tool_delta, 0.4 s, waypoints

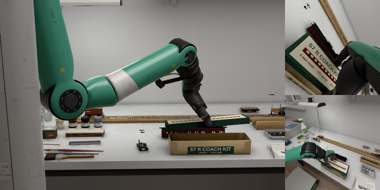R 204 371 1222, 48 87 -11, -1 14 99, 51, tips 21 9 153, 21 106 155, 9 56 79. Camera 480, 0 23 97, 100 1 0

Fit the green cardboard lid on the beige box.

R505501514500499500485t500509500i501492500m500499501
